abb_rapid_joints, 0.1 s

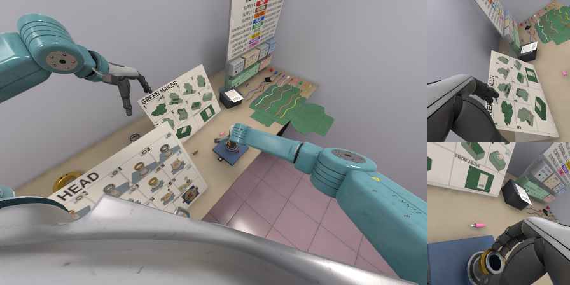R joints 63 2 -93 62 27 -56 74, 537 29 75, 0 0 -100, 99 13 0, 40, tips 16 20 124, 24 75 126, 6 75 125. L joints 54 82 -40 128 67 -75 45, 420 349 362, 0 0 -100, -100 0 0, 96, tips 15 12 123, 21 -106 124, 4 -106 125. Torso joints 420. Base. Head 14 55. Camera 105 17 666, 56 14 -82, 24 -97 0
T_ROB_R: MoveAbsJ [62.7,2.4,-93.5,62.0,26.9,-56.2,73.8], vmax, fine, tool0;
T_ROB_R: g_MoveTo 40.4;
T_ROB_R: Set_thumb [16.1,19.7,124.1];
T_ROB_R: Set_index [24.0,75.3,125.7];
T_ROB_R: Set_middle [6.3,74.9,124.7];
T_ROB_L: MoveAbsJ [53.8,81.6,-39.9,128.3,67.0,-75.1,45.2], vmax, fine, tool0;
T_ROB_L: g_MoveTo 96.0;
T_ROB_L: Set_thumb [15.2,12.0,123.1];
T_ROB_L: Set_index [21.2,-105.7,124.2];
T_ROB_L: Set_middle [4.1,-106.2,125.3];
Set_torso [420.4];
Set_base [0.0,0.0,0.0];
Set_head [14.0,54.8];

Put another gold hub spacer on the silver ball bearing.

T_ROB_R: MoveAbsJ [61.2,1.4,-93.7,58.9,25.8,-54.0,73.7], vmax, fine, tool0;
T_ROB_R: g_MoveTo 25.6;
T_ROB_R: Set_thumb [16.9,31.8,122.0];
T_ROB_R: Set_index [22.9,69.9,124.6];
T_ROB_R: Set_middle [6.3,68.6,123.1];
T_ROB_L: MoveAbsJ [53.7,81.7,-39.8,128.4,67.1,-75.1,45.2], vmax, fine, tool0;
